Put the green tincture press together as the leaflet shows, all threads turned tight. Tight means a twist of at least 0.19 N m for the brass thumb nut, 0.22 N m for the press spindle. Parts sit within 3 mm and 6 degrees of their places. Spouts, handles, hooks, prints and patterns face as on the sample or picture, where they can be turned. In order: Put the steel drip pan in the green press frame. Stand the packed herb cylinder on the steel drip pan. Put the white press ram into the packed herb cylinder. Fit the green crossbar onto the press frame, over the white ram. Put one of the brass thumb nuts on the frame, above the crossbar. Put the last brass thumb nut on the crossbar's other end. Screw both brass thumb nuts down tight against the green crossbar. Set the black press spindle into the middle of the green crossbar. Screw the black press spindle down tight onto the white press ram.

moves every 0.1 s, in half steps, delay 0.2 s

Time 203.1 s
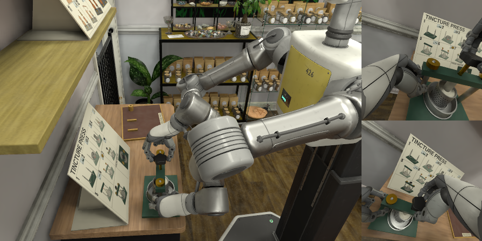C534 R486659431500600500401500514042t514520634i526579636m506578635r489547560e516632513 L488687410469564570592500540008t516463634i526439636m506438635r489454560e522580349

R502498500500400500500t498490500i499509500m500510500r500497507e494446602 Lt500487496i498509498m500505498
R502498502498390498500r500497507 Lt500487496i498509497
R502496502498390498500t500498500r500499506 Lt500487496
R504496499498388498500r500500504 Lt500485494i498509496m500506497
R504496499496390499500r500500503 Lt500483494i498510496m499507497
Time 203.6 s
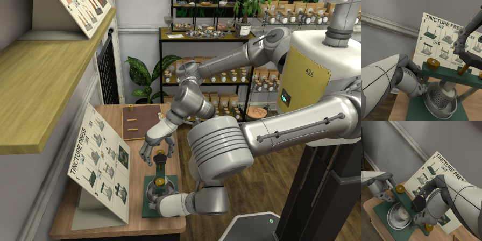C534 R486659431501600502418502442062t512510634i525588636m506589635r489543567e515618534 L488687410469564570592500540007t516463634i526439636m507438635r489454560e522580349

R504494499496396499500 Lt500481493i498511496m499508497
R502494500498398498500t500501500 Lt499487496i498508497m500505498
R500496500498400498500 Lt499488496
R502494498498400498500 Lt499485495i498509496m500506497
R505494497500394498500 Lt499487496i498508497m499505498
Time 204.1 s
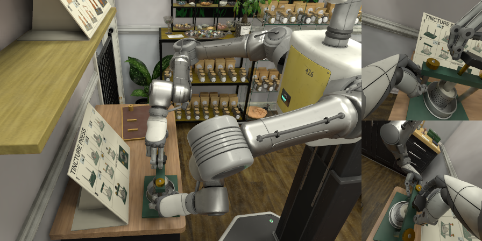C534 R486659431499600502505502400061t512512634i525589636m506589635r489543571e508596537 L488687410469564570592500540007t516462634i526439636m507438635r489454560e522580349

R505494497500390498500 Lt499487496
R506496499500388498500 Lt499487496
R506496499502388498500 Lt499487496
R504496499502388500500 Lt499487496
R504496499502388500500e489490388 Lt499487496
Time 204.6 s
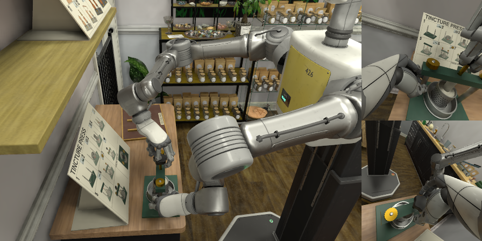C534 R486659431499600499588501452061t512512634i525589636m506589635r489543571e502596513 L488687410469564570592500540008t516462634i525439636m506438635r489454560e522580349

R504498499502388500500e490458394 Lt499487496
R504498499504398501500e493428405 Lt498487496
R502496500504440501500e496446437 Lt498487496
R502496500502480500500 Lt498486495i499509497m500506498
Lt499484494i498510496m500507497
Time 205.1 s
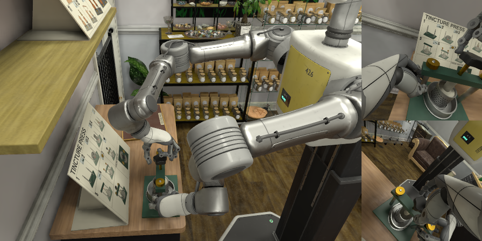C534 R486659430500600500589501545061t512512634i525589636m506589635r489543571e499585491 L488687410469564571592500540008t516462634i525439636m506437635r489454560e522580349

Lt499482493i498511496m500508497
Rt500502500i500498500m500498500 Lt498487496i498508497m500505498
Rt501505500i500495500m500494500 Lt498487495
Rt501508500i500491500m500491500 Lt498487496
Rt502510500i500490500m500489500 Lt498487496
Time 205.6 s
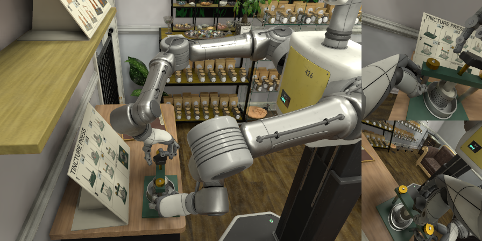C534 R486659430500600500588500548059t512513634i525588636m506589635r489543571e499585490 L488687410469564570592500540007t516462634i526439636m507438635r489454560e522580349

R502498502500502502500t502511500i500489500m500490500 Lt498487496
Rt501505500i500494500m500499500 Lt498487495
R502498502500512500500t500499500i500499500m500498499 Lt498487495
R502500502500550500500t500505499i499497499m500495498r500500499 Lt497487495
R500500502500588500500t501511498i499495499m500493498r500500497e500504555 Lt498486495
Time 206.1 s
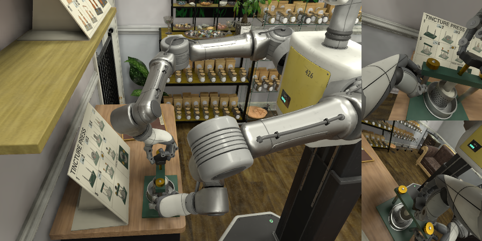C534 R486659430499600500589500547040t514522635i526577636m506580636r489543571e499585491 L488687410469564570592500540007t516462634i526439636m507438635r489454560e522580349

R501498504498606500500t501510498 Lt497487496
R501498504498610500500t500510498i499494498r500500497e505500595 Lt498485495i498509497m500506498
R500498502498612500500t500510498i499492498m500493498r500500497e508492599 Lt497487496i499508497m500505498
R500498502498612500500t500511498m500492498r500500497 Lt497486495i498509497
R498498502498612500500t500511498r500500497e520476596 Lt497488496i498508497
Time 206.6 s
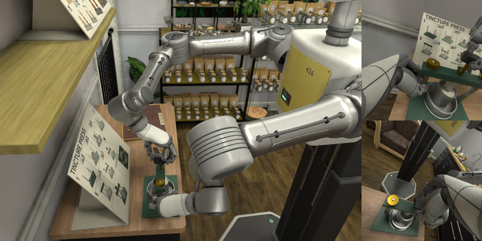C534 R486659430499600501596501473038t514524634i526578636m506579635r489543568e499585507 L488687410469564570592500540007t516462633i526439636m507438635r489454560e522580349

R498498502498606500500t500511498r500501497e518456578 Lt497485495i498509497m500506497
R499498504498586500500t500510498r500501497 Lt498483494i498510496m499507497
R498498502498566500500t500510498i498491498r500501497e510448526 Lt497485495i498509497m500506498
R497498503498558502500t500509498 Lt497484494i497511496m499508497
R498498502498556502500t500509498r500501498e507464513 Lt498482493m500509496
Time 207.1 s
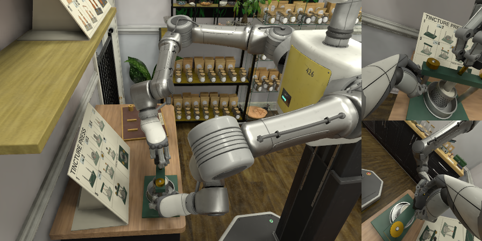C534 R486659430501600502526501403038t514525634i527578636m506579635r489544563e504572529 L488687410469564570592500540007t517462633i527439636m507437635r489454560e522580349

R501498504498558502500t500509498i498490498 Lt497488496i498509497m500506498
R503498503498560502500t500510498r500502499 Lt497486495i498510496m500506497
R501498504498562502500t500510498 Lt497484494i498511496m499507497
R501498504500578502500t500510498 Lt497488496i498508497m499505498
R501498504500596502500t500510498e507592494 Lt497488496
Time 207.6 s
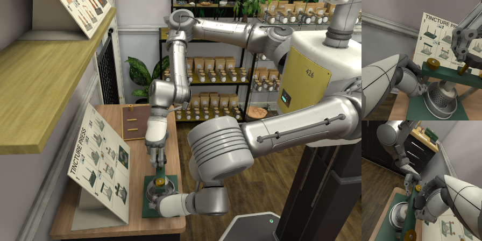C534 R486659430501600501471501404038t514525634i527578635m506579635r489546560e507580537 L488687410469564570592500540007t516462633i526439636m507438635r489454560e522580349

R499498504498608502500t500510498 Lt497488496
R498500502500612502500t500510498e488568437 Lt497487496
R498498502500612502500t500510498 Lt496487496
R501498504502610502500t500511497m501494498e484548403 Lt497487496i498509497m500506498
R501498504502580502500t500512497i498492498m501495498 Lt497484494i498510496m500507497
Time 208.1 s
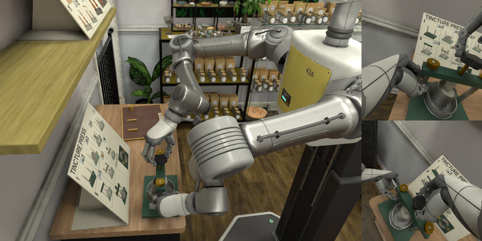C534 R486659430502600499405501468038t514524634i527577635m506577635r489547560e506601526 L488687410469564570592500540007t516462634i526439636m506438635r489454560e522580349

R503496503503536503500t500512498 Lt496487496i498508497m500505498
R503496505t500513498i498494499m500496499 Lt496487495
R501496506502500502500t500511498m500497499 Lt496487495
R502498502500500500500t501513498i498493499m500496499 Lt496487496
Rt501513498 Lt496487496
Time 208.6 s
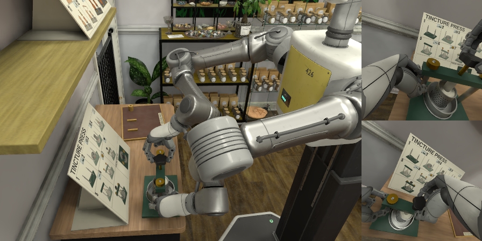C534 R486659430500600499401500515038t514523634i527577635m507577635r489547560e504606516 L488687410469564570592500540007t516462634i526439636m507438635r489454560e522580349

R503498503t501513498 Lt496487496
Rt501513497 Lt496487496
Rt501512497 Lt496487496
R502498502500500500500t501512497 Lt496487496
Rt501512498 Lt496487495
Rt501512498 Lt496487495
Rt501513498 Lt496487496
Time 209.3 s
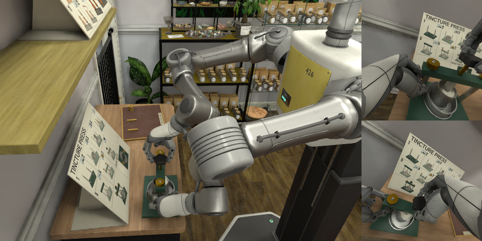C534 R486659430500600499401501516038t514523634i526577636m507577635r489547560e505606516 L488687410469564570592500540007t516463634i526439636m507438635r489454560e522580349

R502498502500500500500t501513498 Lt496488496
Rt501513498 Lt496487496
Rt501513498 Lt496487496
Rt501513498 Lt496487496
Rt501509498i498494499m500497499 Lt496487496
R501498504500498500500t500503500i499498500m500499500 Lt496487496
R501498506502496502500t500499500i500501500m500501500 Lt496487496
Lt496487495
R503498503500498500500i500501500m500501500 Lt496487495
Rt500500499i500501500m500502500 Lt495487495
R502498502500492500500t500498500i500503500m500504500 Lt495488496
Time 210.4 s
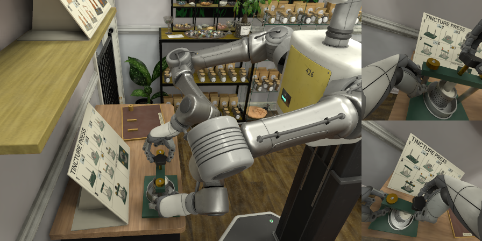C534 R486659431500600500401500514042t514521634i527579636m507578635r489547560e505606516 L488687410469564570592500540007t516462634i526439636m507438635r489454560e522580349

R502498502500454500500t499493500i499508500m500507500r500499503 Lt495488496
R502498502500414500500t498490500i499511499m500509500r500499506e508456580 Lt495488496
R502496502500394500500t499493500i499508500m500507500r500499506 Lt495487496
R502496502498388500500t500497500i500503500r500499506 Lt495487496
R502498502498388498500r500498505e513432565 Lt495486495
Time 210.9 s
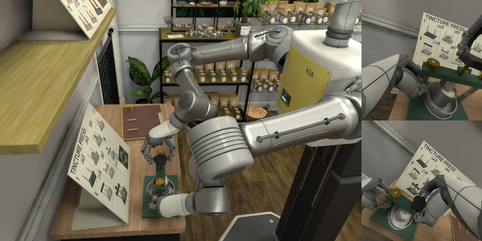C534 R486660431501600501404501470058t512513634i526588635m507587635r489546564e506598529 L488687410469564570592500540007t516463633i526439636m507438635r489454560e522580349

R502496502498392498500r500498504 Lt496484494i498510496m500506497
R502494500496410499500 Lt495487495i498509497m500505498
R500494500496428499500r500500501 Lt495488496i498508497
R502496500498436498500 Lt495488496
R500496500500440498500 Lt495488496
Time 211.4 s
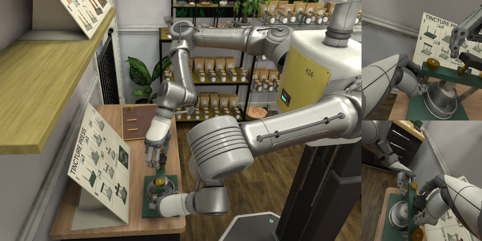C534 R486660431500600501469501405061t512512634i526589636m507589635r489543571e506577536 L488687410469564570592500540007t516462633i526439636m507438635r489454560e522580349

R498494500500446500500e485438442 Lt495487495
R500494498500450502500 Lt495484495i498509497m499506498
R506496499500448500500 Lt495488496i498508497m500505498
R506496501500442498500 Lt495488496
R504498499502422498500e485570460 Lt495488496m500505498
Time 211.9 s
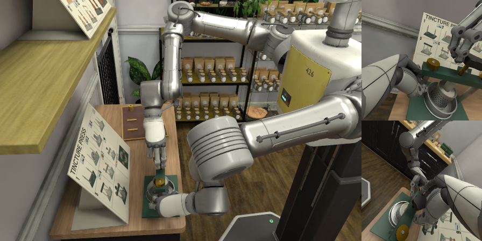C534 R486660431499600501522501402061t512512634i526589636m507589635r489544571e503568527 L488687410469564570592500540007t517462633i526439636m507438635r489454560e522580349

R502498498502400500500 Lt495487496
R503496497500390500500e481546408 Lt495485495i498510497m499506498
R504498499502388500500 Lt496482494i498511496m499507497
R502498500502388500500e488522384 Lt495488496i498508497m500505498
R502498500502388500500 Lt495488496
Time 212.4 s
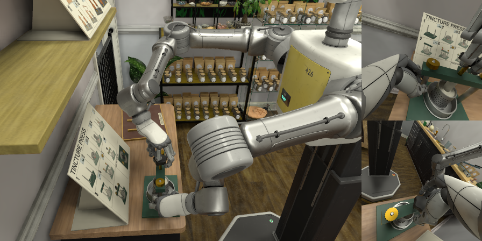C534 R486659431499600499588500453061t512512634i526589636m507589635r489544571e499581510 L488687410469564570592500540007t516463634i526440636m507438635r489454560e522580349

R500498500504390501500e502502399 Lt495488496
R500498502505400503500 Lt495488496
R502496500503440503500 Lt495488496
R502498502502480502500 Lt495487495
Lt495487495
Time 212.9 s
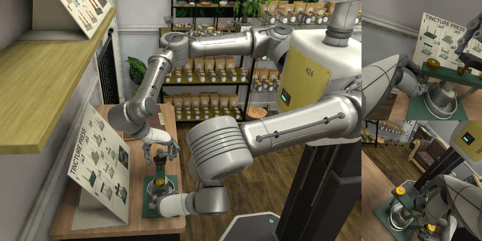C534 R486659431500600499589500546061t512512634i526589636m507589635r489544571e499582490 L488687410469564571592500540007t516463634i526439636m507438635r489454560e522580349

Lt495485494i498510496m499506497
Rt500502500i500498500m500498500 Lt494488496i498508497m500505498
Rt501506500i500495500m500494500 Lt494488496
R502498502500502502500t501509500i500491500m500491500 Lt494488496
Rt502511500i500490500m500489500 Lt494488496
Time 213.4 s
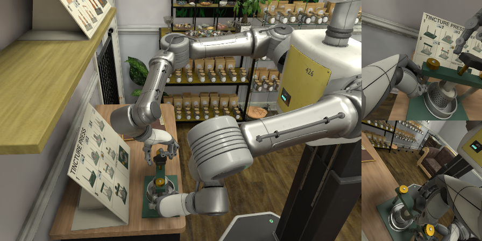C534 R486659431500600500587500549059t512513634i526588636m507588635r489544571e499583489 L488687410469564570592500540007t516463633i526440636m507438634r489454560e522580349

Rt502510500i500489500m500493500 Lt495485495i498509497
Rt501504500i500494500m500501500 Lt494487496i498508497
R502498502500512500500t500499500i500499500m500498500 Lt495485495i498509497
R502500502500550500500t500505499i499499499m500495498r500500499 Lt494488496i498508497
R502500502500590502500t501510498i499496499m500492498r500500497e498500554 Lt494487495m499505498
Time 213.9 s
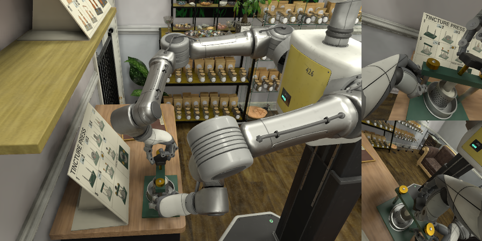C534 R486659431500600500588500548041t514522634i526576636m507581636r489544571e499583490 L488687410469564570592500540008t516463633i526439636m507438635r489454560e522580349

R502498502500606502500t501510498m500494498 Lt494487496i498509497
R502498502498610500500t500510498i499494499r500500497e501498586 Lt494488496i499508497
R500498500498612500500t500511498i499493498m500493498r500500497 Lt494488496
R500498500498612500500t500511498r500500497e512478600 Lt494488496
R500498500498612500500t500511498i499492498r500500497 Lt494486495i497509497m500506498
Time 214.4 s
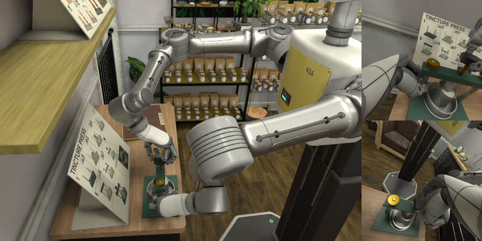C534 R486660431499600502593501463039t514524634i526577636m507579635r489544568e499581511 L488687410469564570592500540007t516462633i526439636m507438635r489454560e522580349

R498498500498606500500t500511498r500501497e518450572 Lt495484494i497510496m500507497
R498498500496582501500t500510498r500501497 Lt495482493i497511496m500508497
R498498500497558503500t500510498r500501497 Lt495482493
R496498501498550502500t500510498 Lt495482494
R496498501498548502500t500510498r500501498 Lt495483494
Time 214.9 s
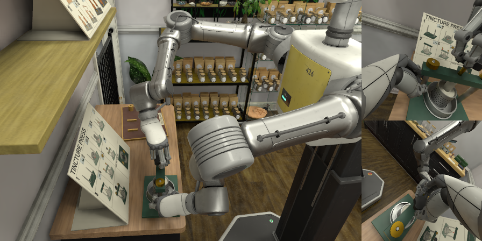C534 R487660430501600502529501404038t514524634i527577635m507579635r489545563e503568526 L488687410469564570592500540007t517462633i526439636m507438635r489454560e522580349

R498498500500546500500t500510498e504490509 Lt495483494
R502498502500548500500t500510498r499502499 Lt495482493
R502498502498552502500t500511498 Lt495482493
R500498502498556502500t500511498m500495499 Lt494487496i498509497m499506498
R500498502498562502500t500511498 Lt494489496i498508497m499505498
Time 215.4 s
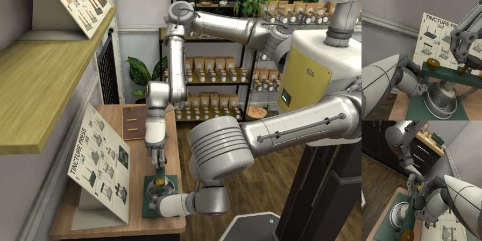C534 R486660430502600502483502401038t514524634i527577635m507578635r489546560e505572533 L488687410469564570592500540007t517462633i526439636m507438635r489454560e522580349

R498498502498582502500t500511498e508586506 Lt494489496
R498498502500604502500t500511498 Lt494488496
R498498500500612502500t500511498 Lt494487496
R498498500500610502500t500511498e485560425 Lt494485495i498509496m500506497
R498498502500612502500t500512498e484548409 Lt495483494i498510496m500507497
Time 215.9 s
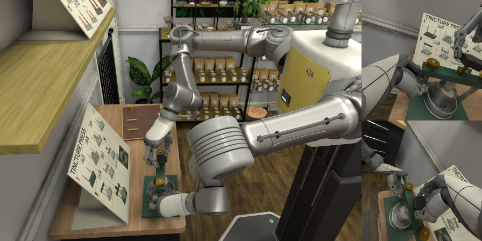C534 R486660430502600500419501442038t514523634i527577635m507577635r488547560e506595532 L488687410469564570592500540007t516463633i526439636m507438635r489454560e522580349

R499498504502596502500t501513497m500497499 Lt494487496i498509497m500505498
R501498504502554502500t501514497i498494499 Lt494488496i498508497
Rt501515497 Lt494488496
Rt501515497 Lt494488496
Rt501515497 Lt494488496
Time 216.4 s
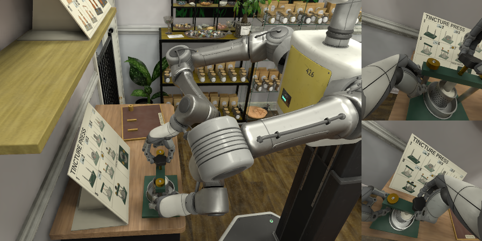C534 R486660430501600498401501515038t514522634i526575635m507576635r488547560e504604516 L488687410469564571592500540007t516463634i527439636m507438635r489454560e522580349

R502498502500500500500t501514497 Lt494488496
Rt501515497 Lt494488496
Rt501514497 Lt494488496
Rt501514497 Lt494488496
R502498502500500500500t501514497 Lt494488496
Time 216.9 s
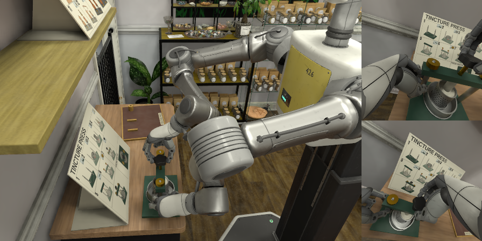C534 R486660430500600497401501516038t514522634i526576635m507576635r488547560e504604516 L488687410469564570592500540007t516463634i527439636m507438635r489454560e522580349

Rt501514497 Lt494488496
Rt501514497 Lt494488496
Rt501514497 Lt494488496
Rt501512498i498495499m500498500 Lt494488496
R500498502502498500500t500505500i499498500m500499500 Lt494488496
R498498502504496499500t500499500i501500500m500501500 Lt494488496
Ri500501500 Lt494488496
Lt494488496
